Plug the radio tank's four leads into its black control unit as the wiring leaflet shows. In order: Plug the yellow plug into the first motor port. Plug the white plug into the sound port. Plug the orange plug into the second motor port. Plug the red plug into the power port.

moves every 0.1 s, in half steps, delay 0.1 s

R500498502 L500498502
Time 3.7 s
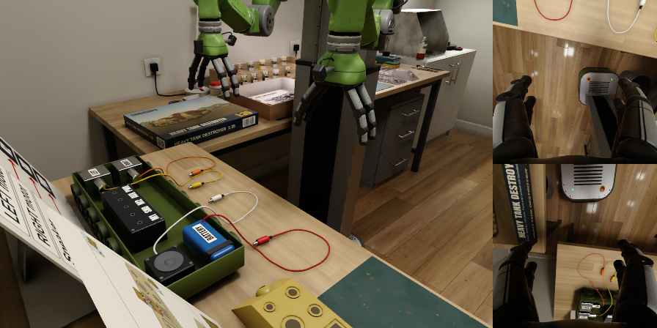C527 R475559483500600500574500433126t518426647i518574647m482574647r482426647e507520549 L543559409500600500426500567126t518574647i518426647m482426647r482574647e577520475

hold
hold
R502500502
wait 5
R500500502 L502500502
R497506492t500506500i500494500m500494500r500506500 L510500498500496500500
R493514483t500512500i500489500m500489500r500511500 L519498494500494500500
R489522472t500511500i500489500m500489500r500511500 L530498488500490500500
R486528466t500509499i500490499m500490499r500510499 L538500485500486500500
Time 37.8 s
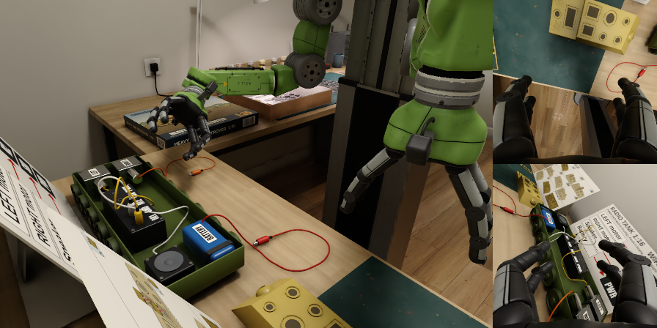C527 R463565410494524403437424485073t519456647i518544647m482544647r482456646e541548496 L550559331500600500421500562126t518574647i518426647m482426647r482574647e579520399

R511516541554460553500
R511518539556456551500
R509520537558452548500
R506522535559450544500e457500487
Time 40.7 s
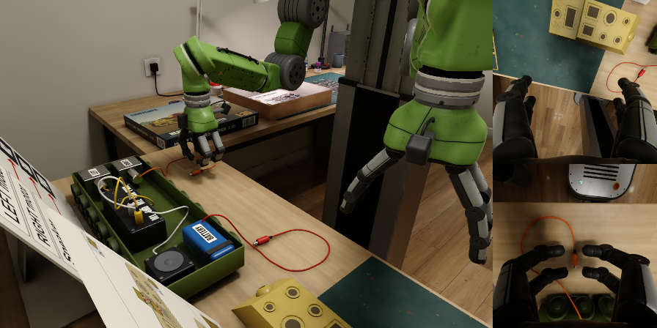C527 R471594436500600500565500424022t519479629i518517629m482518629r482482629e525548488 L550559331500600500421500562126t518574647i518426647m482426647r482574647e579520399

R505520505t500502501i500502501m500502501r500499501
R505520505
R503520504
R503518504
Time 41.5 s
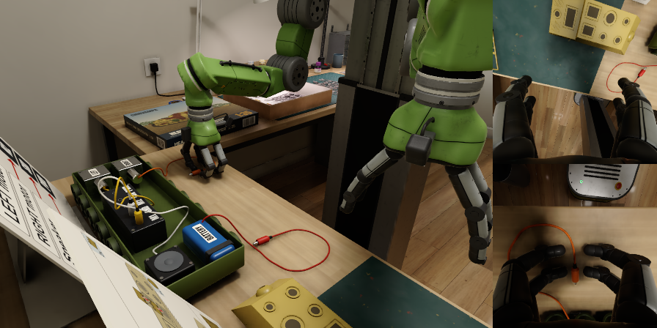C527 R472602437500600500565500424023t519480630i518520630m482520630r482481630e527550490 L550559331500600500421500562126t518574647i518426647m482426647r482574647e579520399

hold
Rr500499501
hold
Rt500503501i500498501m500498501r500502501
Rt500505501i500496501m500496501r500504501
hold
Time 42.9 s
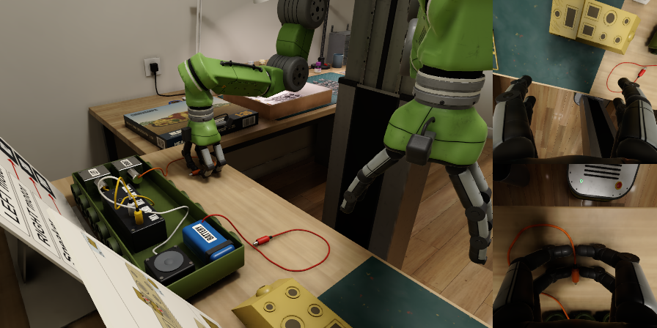C527 R472602438500600500565500424003t519490630i518508630m482513630r482487630e527550490 L550559331500600500421500562126t518574647i518426647m482426647r482574647e579520399

Rt500503501i500496501m500501501
Rt500503501i500496501
Rt500504501i500495501
Rt500504500i500495500
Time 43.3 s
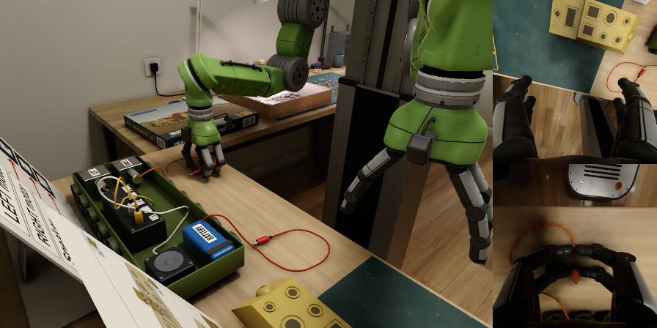C527 R472602438500600500565500424000t519492631i518506631m482514630r482486630e527550490 L550559331500600500421500562126t518574647i518426647m482426647r482574647e579520399

Rt500500499i500498499m500498500r500501500
Rt500503497i500494496m500495498r500505498
Rt500504497i500492495m500493497r500507497
hold
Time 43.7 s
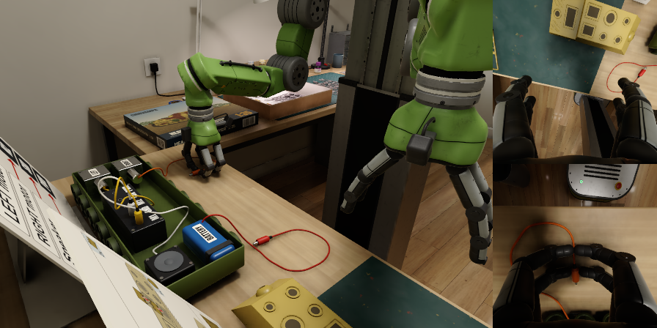C527 R472602437500600500565500424000t519492630i518506630m482512630r482488630e527550490 L550559331500600500421500562126t518574647i518426647m482426647r482574647e579520399

hold
R503492504497498505500t500509494i500485491m500487493r500513493
R504476501489500508500t500516488i500476481m500477484r500523484
R503456491475512507500t500521482i500470472m500471476r500529476
R501444484462526501500i500470472
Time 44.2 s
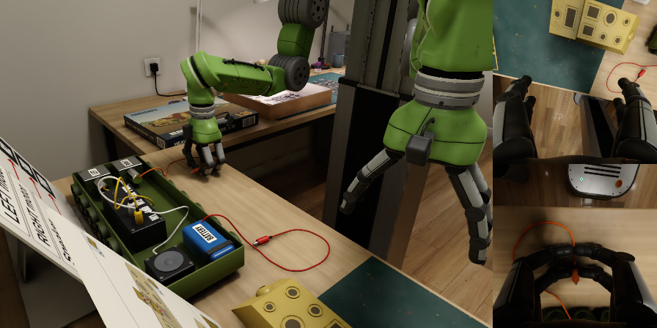C527 R472600437497600497566499425000t519493630i518505630m482511629r482489629e529550492 L550559331500600500421500562126t518574647i518426647m482426647r482574647e579520399

R497442470450540493500t499521483r500528477
R492446459442548484500m500472478r500528478
R487450452441550476500
R484454446440548470500
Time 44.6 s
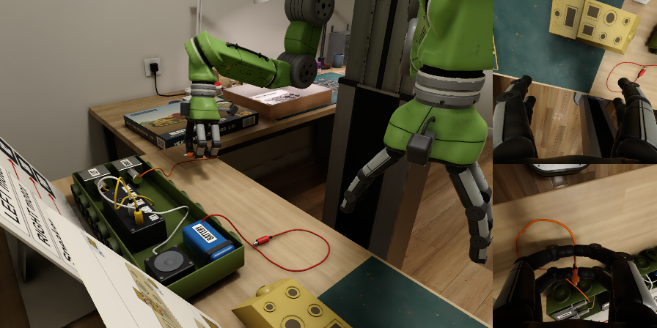C527 R471588430496593463542468415000t518494629i518504630m482510628r482490628e535549496 L550559331500600500421500562126t518574647i518426647m482426647r482574647e579520399

R481458442441546464500t501520484
R481462440444544459500i500470473
R479464441445540455500
R477466439444538449500
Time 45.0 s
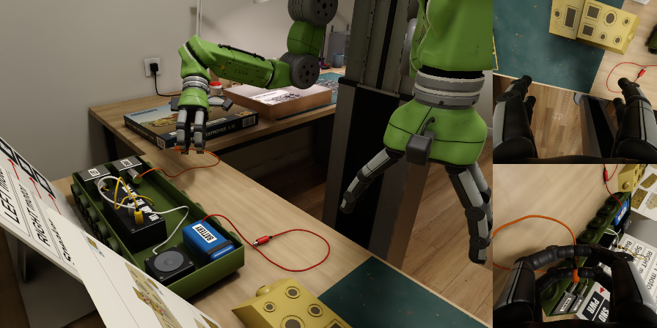C527 R467578416498570428499428430000t518494630i518504630m482510629r482490629e536549495 L550559331500600500421500562126t518574647i518426647m482426647r482574647e579520399

R473470440447534445500
R473474440451532442500
R470478438452530440500
R470482438456528437500
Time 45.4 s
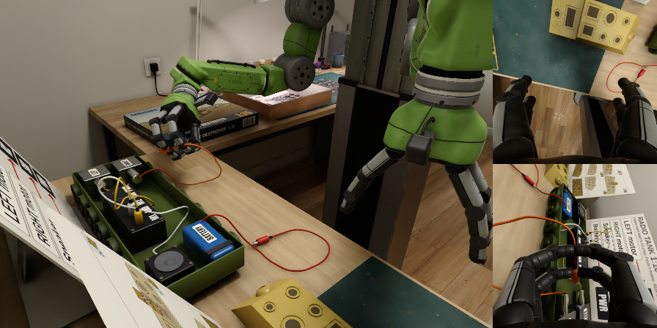C527 R461570402498537407451418468000t519494630i518504630m482510629r482490629e532550493 L550559331500600500421500562126t518574647i518426647m482426647r482574647e579520399

R468486437457526433500
R468490437461524432500
R468496435465522429500
R468502435469522430500
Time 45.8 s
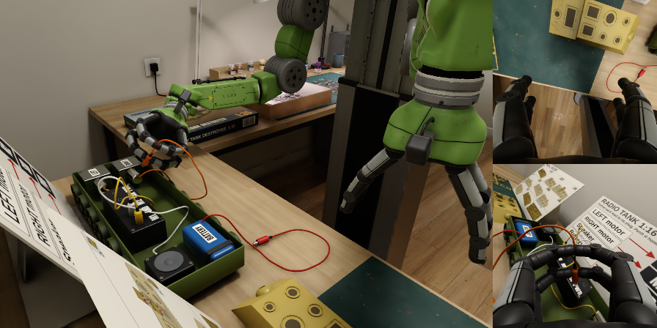C527 R453565388490509401414449504000t519494630i518504630m482510629r482490629e525550490 L550559331500600500421500562126t518574647i518426647m482426647r482574647e579520399

R470512436477518439500
R475522442485512452500
R485522454495504470500
R494520469502498487500
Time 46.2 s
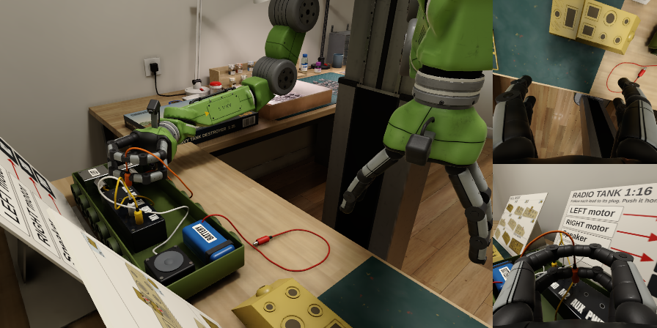C527 R445567374478498402403494522000t519494630i518504630m482510629r482490629e518550483 L550559331500600500421500562126t518574647i518426647m482426647r482574647e579520399

R499512484
hold
hold
R502498502500500500500
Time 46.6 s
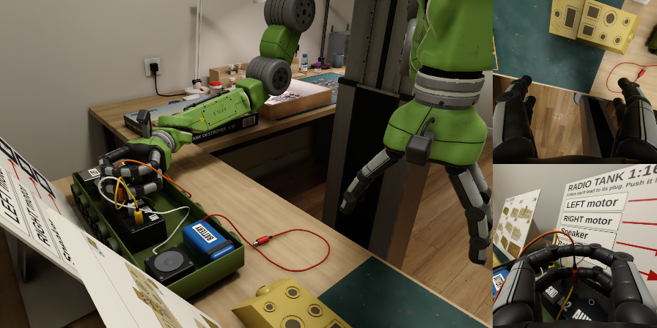C527 R444570370479500402402500521000t519494630i518504630m482510629r482490629e514549479 L550559331500600500421500562126t518574647i518426647m482426647r482574647e579520399

hold
hold
hold
R497498505
R493498507
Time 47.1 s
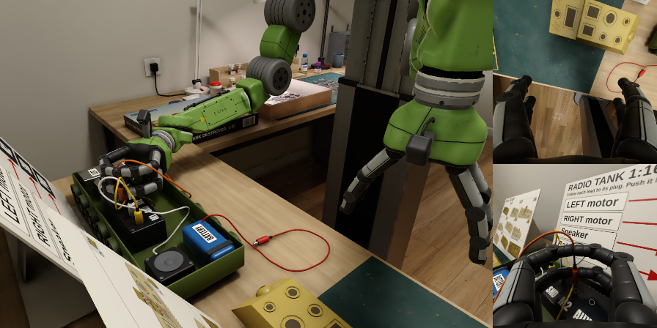C527 R444570370479500402402500521000t519494630i518504630m482510629r482490629e514549479 L550559331500600500421500562126t518574647i518426647m482426647r482574647e579520399

R493500507
R495502505
R498504502
R500506502
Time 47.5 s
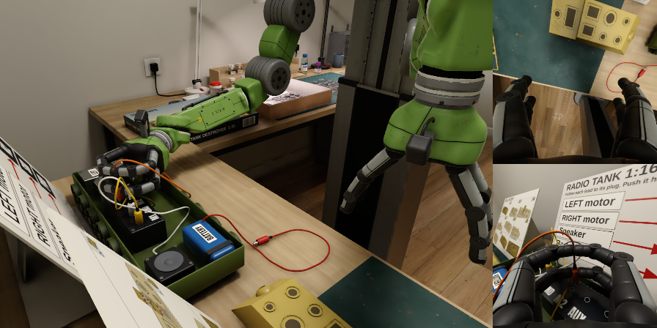C527 R443571371479500402402500521000t519494630i518504630m482510629r482490629e513549479 L550559331500600500421500562126t518574647i518426647m482426647r482574647e579520399

R502508502
R502506502
hold
R500500502
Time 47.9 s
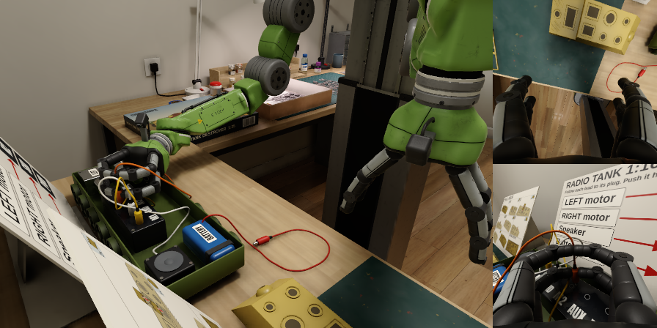C527 R443572371479500402402500521000t519494630i518504630m482510629r482490629e513549479 L550559331500600500421500562126t518574647i518426647m482426647r482574647e579520399

hold
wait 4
R502496502
hold
hold
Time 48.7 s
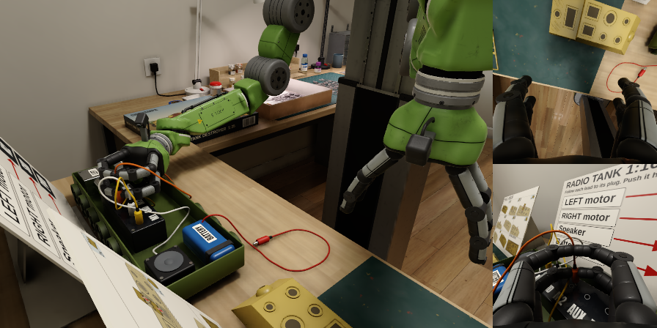C527 R443572371479500402402500521000t519494630i518504630m482510629r482490629e513549479 L550559331500600500421500562126t518574647i518426647m482426647r482574647e579520399

hold
R506500501500500498500
R510500500499500496500
R509498503499500496500
R504498501
